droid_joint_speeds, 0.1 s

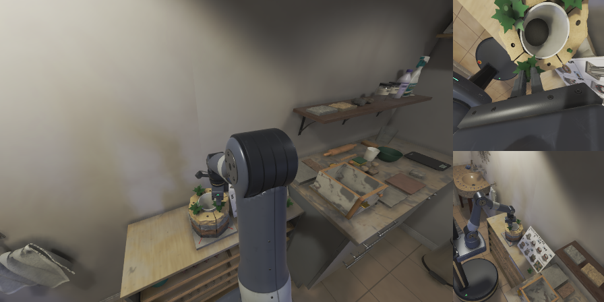R joints 5 25 96 0 59 108, 460 -37 260, 1 0 -100, 92 -40 1, 12. Torso joints 582. Base. Camera 23 118 829, 77 -34 -54, -40 -92 0

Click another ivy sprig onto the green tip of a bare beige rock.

[0.01, 0.03, 0.02, 0.00, -0.05, -0.01, 1.00, 0.000, 0.000, 0.000, 0.00]
